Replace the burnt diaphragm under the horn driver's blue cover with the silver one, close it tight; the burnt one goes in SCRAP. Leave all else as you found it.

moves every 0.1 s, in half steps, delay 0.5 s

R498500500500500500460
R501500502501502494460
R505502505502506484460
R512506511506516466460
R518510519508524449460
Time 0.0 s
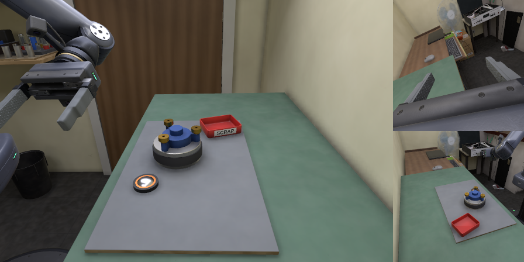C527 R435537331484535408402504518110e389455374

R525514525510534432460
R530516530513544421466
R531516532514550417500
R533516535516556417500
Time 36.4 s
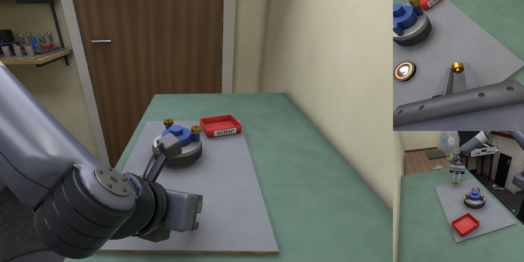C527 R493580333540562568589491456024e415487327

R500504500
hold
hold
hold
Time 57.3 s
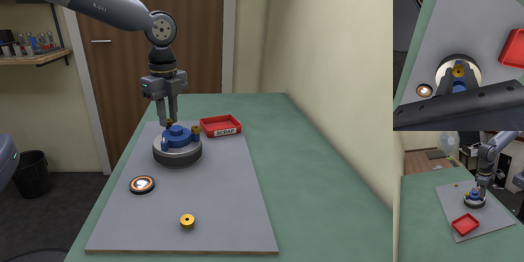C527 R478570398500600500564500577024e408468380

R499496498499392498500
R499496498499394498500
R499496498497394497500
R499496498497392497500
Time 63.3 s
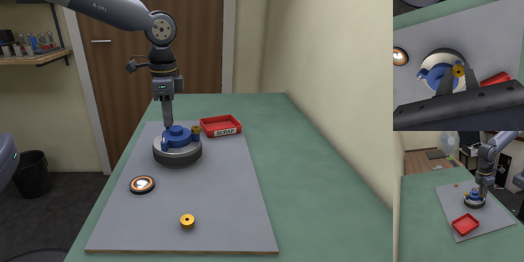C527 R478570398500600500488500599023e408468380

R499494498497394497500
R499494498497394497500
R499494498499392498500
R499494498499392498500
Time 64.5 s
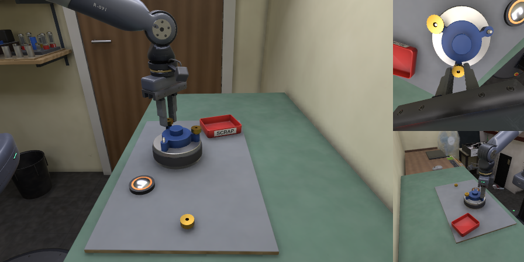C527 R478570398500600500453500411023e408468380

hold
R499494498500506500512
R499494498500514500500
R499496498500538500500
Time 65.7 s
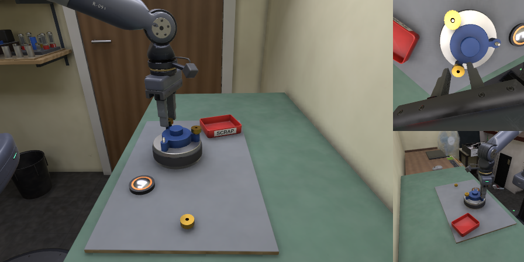C527 R478569398500600500456500410035e408468380

R499500498502606500500
R498500500500608500500
R498498500500606500500
R498498500502608500500
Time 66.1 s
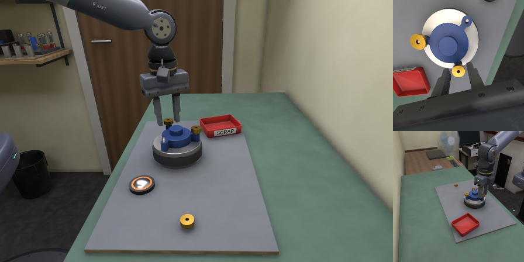C527 R478570398500600500405500470035e408468380

R499498498502606500500
R499500498502606500500
R498500500502606500500
R498498500500608500500
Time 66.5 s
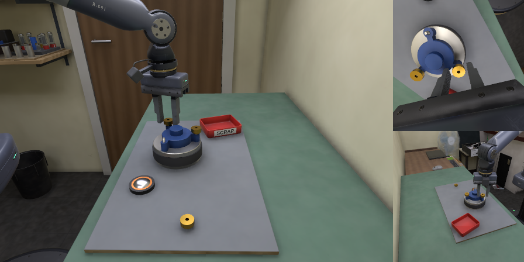C527 R478570398500600500413500549035e408468380

R500498500500608500500
R500500500502606500500
R499500498502608500500
R499498498502606500500
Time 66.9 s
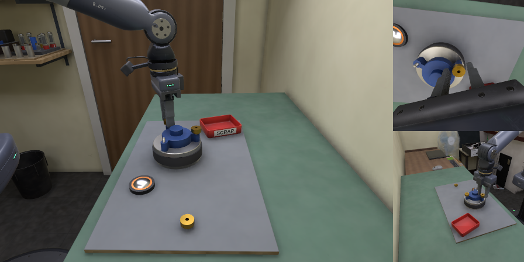C527 R478570398500600500476500597035e408468380

R498498500500606500500
R498498500500596500500
R498500500500580500476
R499500498500544498500
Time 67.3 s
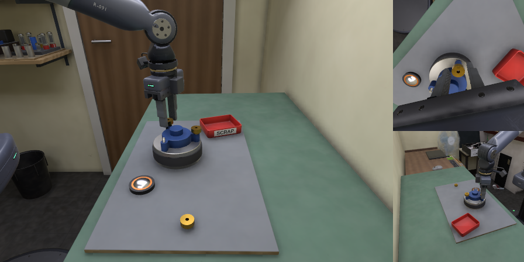C527 R478570398500600500554500584035e408468380

R499498498500506498500
R498496500500466500500
R498496500500436500500
R498496500500412500500
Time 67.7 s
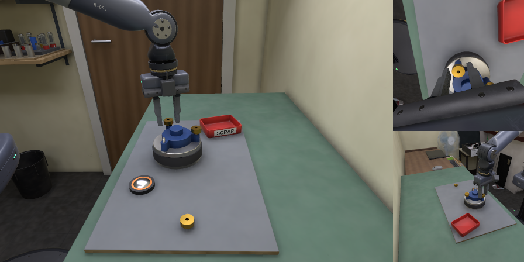C527 R478570398500600500597500522035e408468380

R498496500500398500500
R499496498500394500500
R499496498498394500500
R499496498498392500500
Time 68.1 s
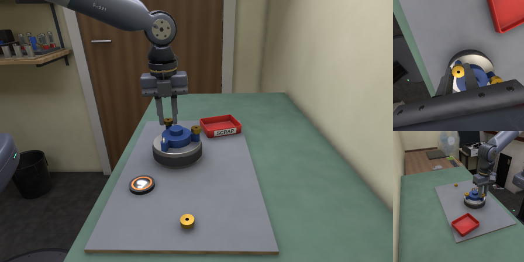C527 R478570398500600500599500514023e408468380

R499496498498392500500
R499496498498394500500
R499496498499392498500
R499496498499392498500
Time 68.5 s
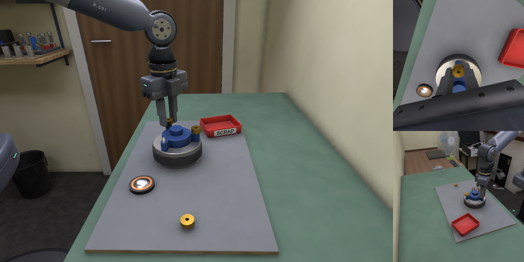C527 R478570398500600500565500576023e408468380

R499494498498392500500
R499494498498392500500
R499494498498390500500
R499494498499394498500
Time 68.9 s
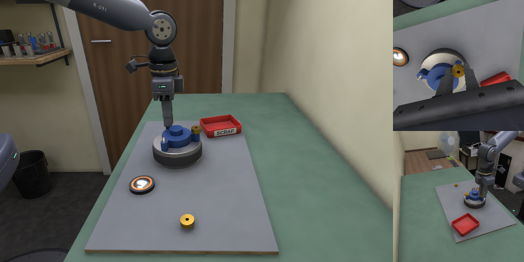C527 R478570398500600500489500599023e408468380

R499494498499392498500
R499494498499392498500
R499494498499392498500
R499494498499394498500
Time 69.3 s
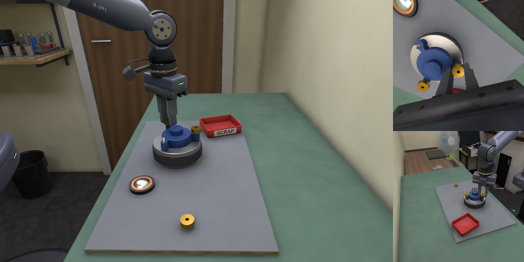C527 R478570398500600501420499560023e408468380

R499494498499392498500
R499494498499390498500
R499496498499396498500
R498500500498404500500
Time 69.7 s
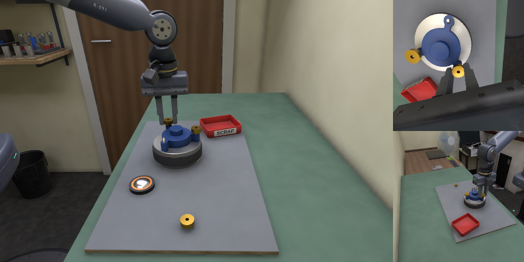C527 R478570398499600501402499483023e408468380

R499500498500420500500
R498498500500454500500
hold
hold
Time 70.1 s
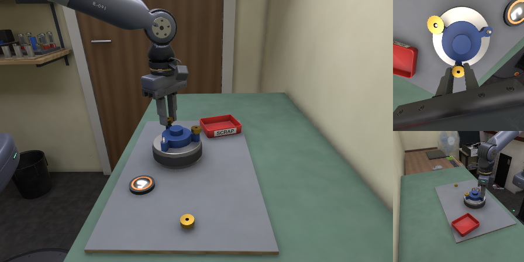C527 R478569398500600500454500411023e407468380

hold
R499496498
R499490498
R498484500500506500500
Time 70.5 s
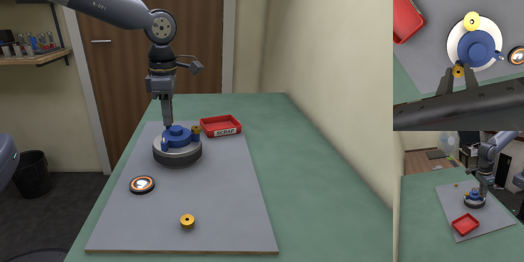C527 R478569398500600500499500400023e408468380

R498478501500514500500
R495478505500534500500
R489484510502556500500
R483498519502576500500
R477508525500594500500
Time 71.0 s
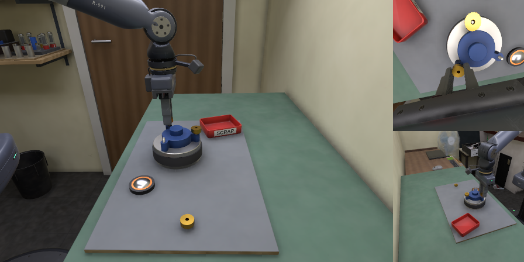C527 R478569398500600500500500400023e407468380

R475514529500602500500
R475518529502604500500
R474520531502608500500
R475522529502608500500
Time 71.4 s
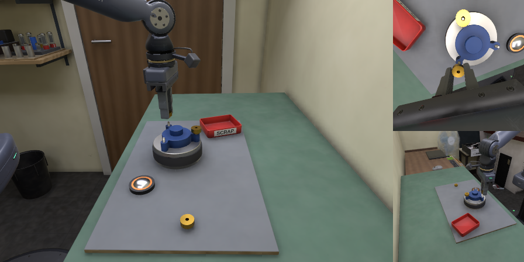C527 R477565399500600500474500403023e405466380

R480526522502606500500
R484532515502606500500
R492538508502606500500
R495542503500606500500
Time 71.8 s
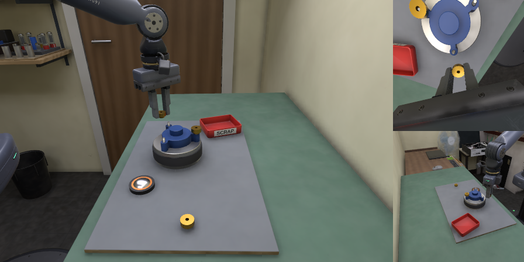C527 R472568405500600500415500447023e404465383

R498540500500598500500
R498538500502586500500
R499532498502566500500
R499524498500546500500
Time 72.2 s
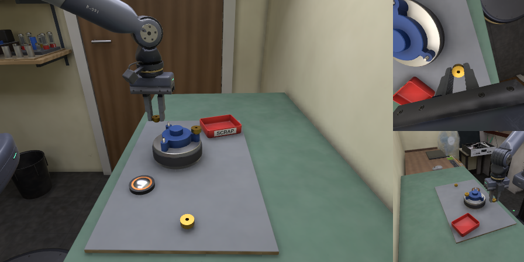C527 R468575411500600500406500534023e405467387

R499516498500524500500
R500510500
hold
hold
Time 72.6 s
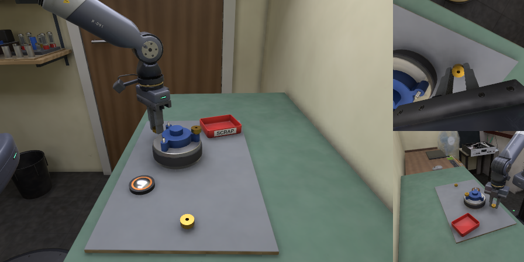C527 R468583411500600500445500583023e408470388

R499500498500502500514
hold
hold
hold
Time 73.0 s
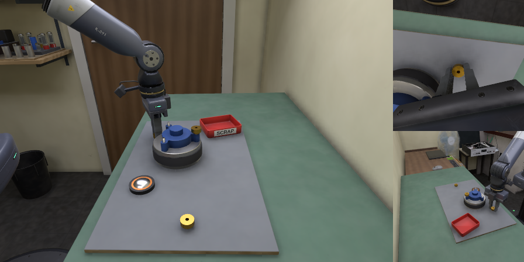C527 R468588411500600500464500593023e410472389

hold
hold
R498492500
R498482500500506498500
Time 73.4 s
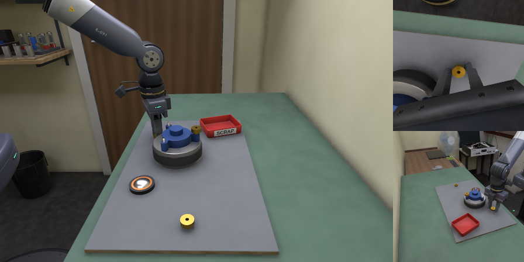C527 R468588411500600500465500594037e410472389

R498468500500522498500
R498456500502540500500
R500446498502564500500
R501442496500584500500
R506448491500596500500
R516456485502602500500
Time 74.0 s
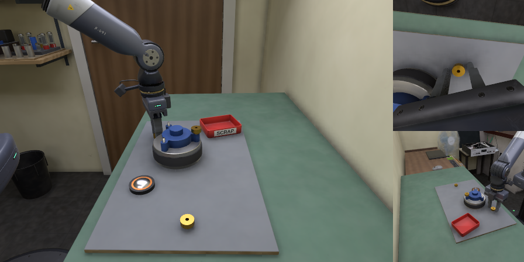C527 R468586411500600500467500594037e409471388

R525470475502604500500
R534478469502606500500
R540486462502606500500
R542490461502604500500
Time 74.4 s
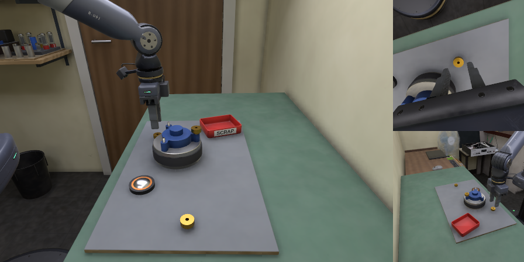C527 R468576411500600500512500599037e404467387

R543490459500604500500
R545490459500604500500
R543490459500604500500
R543490459502604500500
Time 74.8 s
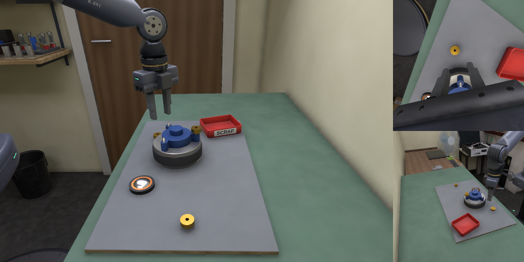C527 R473568406500600500579500562037e404466384

R542490463502600500500
R539492464500594500500
R532492469500582498500
R525494475500562498500
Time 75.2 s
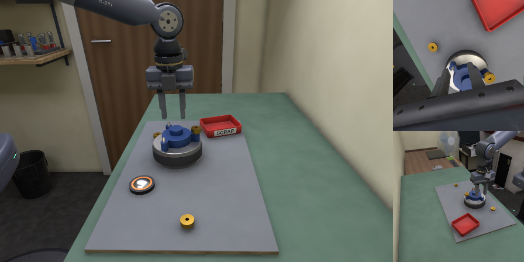C527 R483566398500600500599500487037e410470380

R514494485500534500500
hold
hold
hold
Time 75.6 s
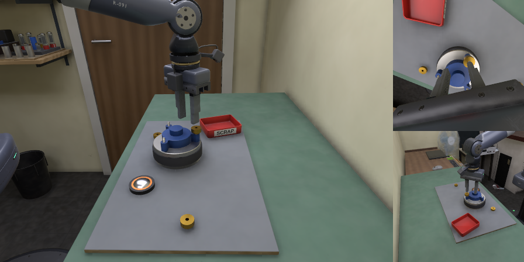C527 R493565389499600500562501422037e416475376

hold
R498506500
R498514501
R498522501
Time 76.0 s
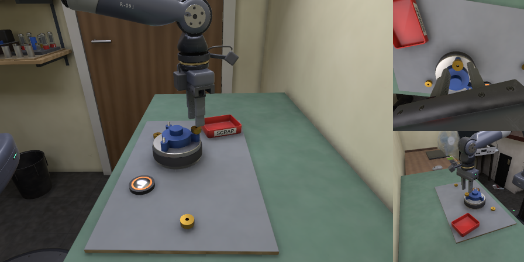C527 R497564386500600500537500407037e418477375

R500524500
R499520498
R498514500
R498506500
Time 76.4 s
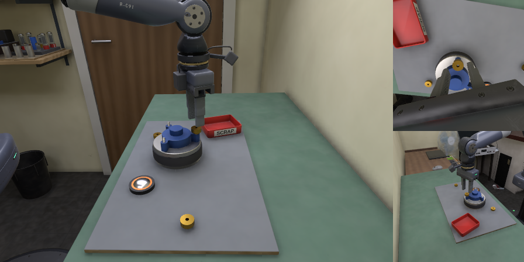C527 R497564386500600500537500407037e418477375

hold
hold
R498498500500502500475
hold
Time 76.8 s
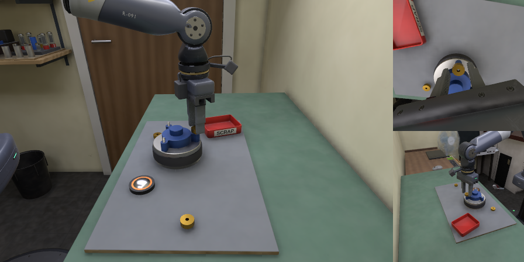C527 R497570386500600500537500407037e419479375

hold
hold
hold
hold
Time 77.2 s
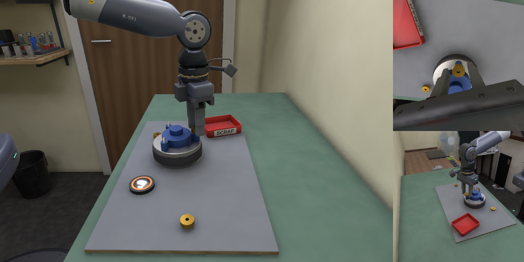C527 R497571386500600500537500407037e419479375

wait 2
R498498500500468498500
R498498500499434498500
R498496501500414502500
R498496501500398502500
R498496501500394500500
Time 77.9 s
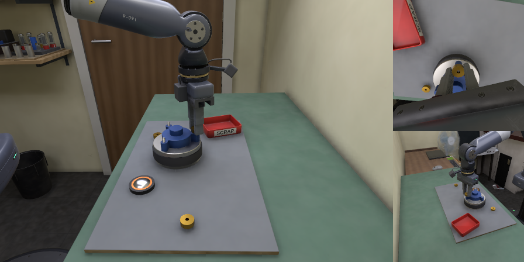C527 R497571386500600500536500407023e420479375

R498496501500394500500
R498496501500394500500
R498496501498394500500
R498496501498392500500
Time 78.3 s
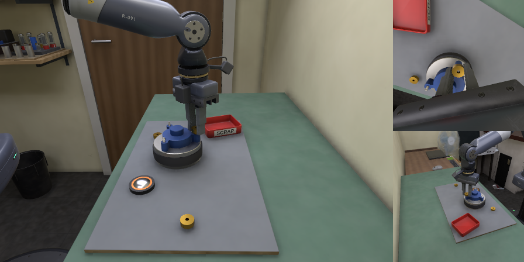C527 R497571386500600500571499429023e419479375

R498496501498394500500
R498496501500394500500
R498496501500394500500
R498494501498394500500
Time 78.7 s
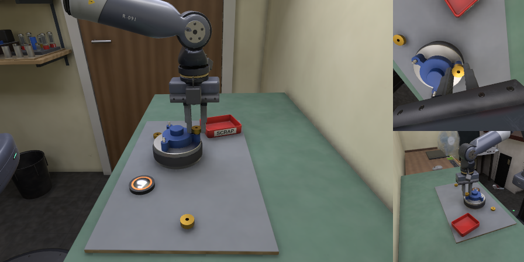C527 R497571386500600500600500501023e419479375

R498494501498394500500
R498494501498392500500
R498494501498394500500
R498494500498394500500
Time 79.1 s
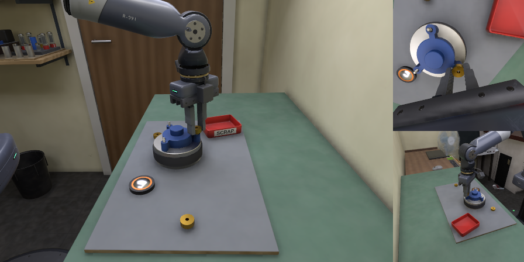C527 R497571386500600500569500573023e419479375

R498494500498394500500
R498494500498392500500
R498494500498394500500
R498494500499394498500
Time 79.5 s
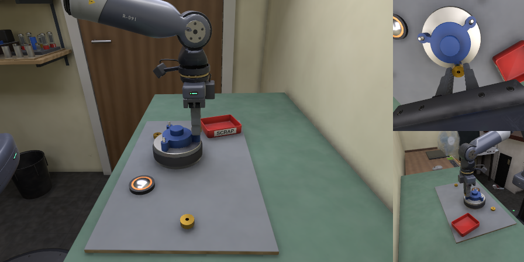C527 R497571386500600500495500600023e419479375

R498494500499394498500
R498494500499396498500
R498494500499394498500
R498494500499396498500
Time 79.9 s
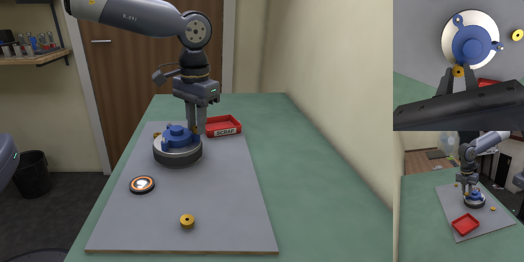C527 R497571386500600500425499566023e420479375

R498494500499394498500
R498494500499392498500
R498494500499396498500
R498494500498406500500
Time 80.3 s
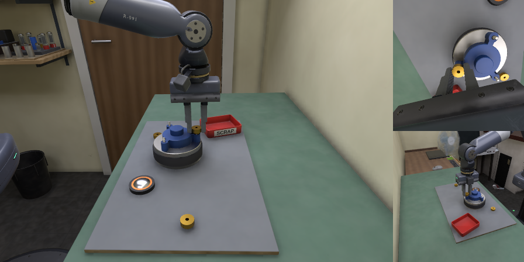C527 R497570386499600500402499481023e420479375

R498494500500420500500
R498494500500454500500
R498494500500484500500
hold
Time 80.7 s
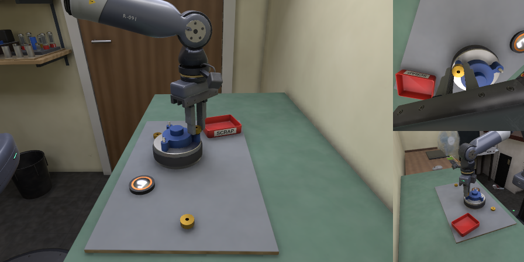C527 R497570386500600500437500422023e419479375

hold
R498494500500504500513
R498494500500512500500
R498496500500536500500
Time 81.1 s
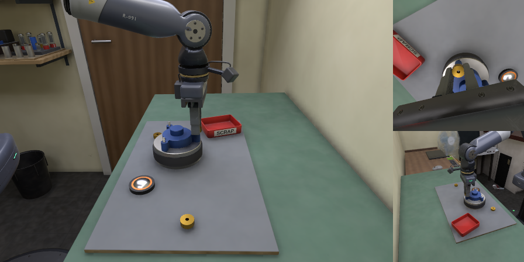C527 R497570386500600500489500401023e419479375

R498500500500564500500
R498500500502588500500
R498500500502602500500
R499500498500606500500
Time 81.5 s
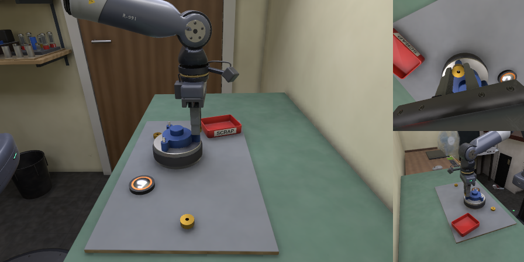C527 R497570386500600500488500401028e419479375

R498500500500606500500
R498500500502606500500
R498498500502606500500
R499498498502608500500
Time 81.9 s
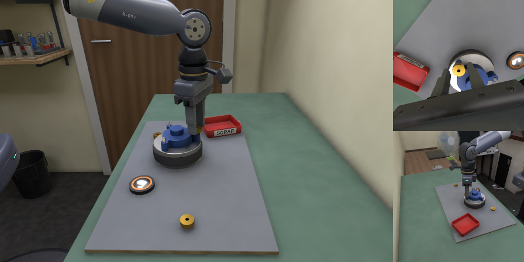C527 R497570386500600500447500415036e419479375

R498498500500610500500
R496498499500608500500
R498498500502608500500
R499498498502606500500
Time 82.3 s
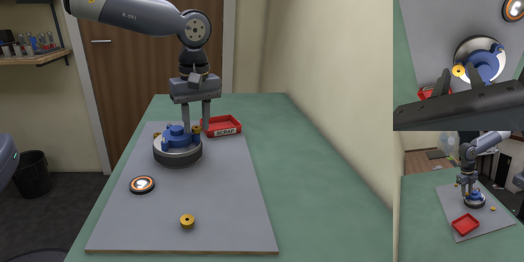C527 R497570386500600500402500480036e419479375

R499500498502606500500
R498498500500606500500
R498498500500606500500
R498498500502608500500
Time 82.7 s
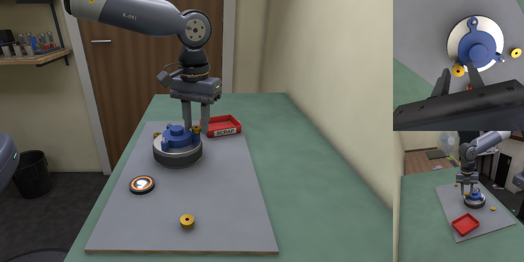C527 R497570386500600500425500566036e419479375

R499500498502608499500
R499498498500606498500
R498498500500608500500
R498500500502608500500
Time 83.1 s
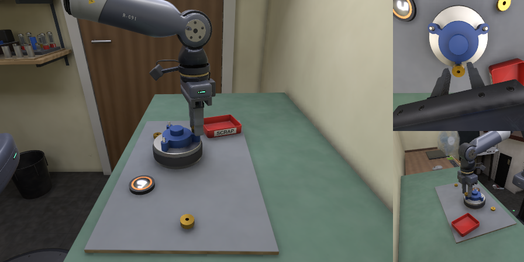C527 R497570386500600500486500599036e420479375

R498500500502606500500
R498498500502594500500
R498498500500580500476
R498498500500542500500
